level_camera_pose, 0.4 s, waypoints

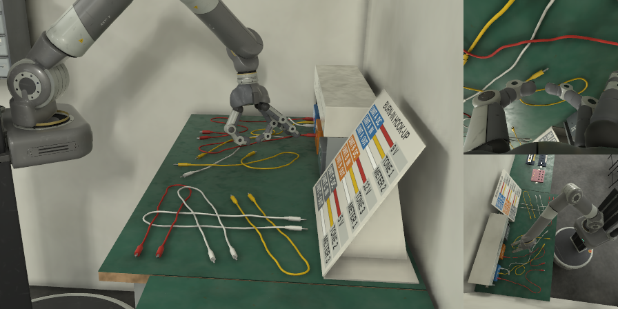R 64 519 1490, 10 99 -14, 95 -5 30, 15, tips 0 -20 158, 30 125 157, 0 18 160, -30 124 157. Base. Camera 560, 0 35 94, 100 0 0
R516630623510599486595495530015t500500500i500500500m500500500r500500500 B500500500

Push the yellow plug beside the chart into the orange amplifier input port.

R515630622520597489569494572015
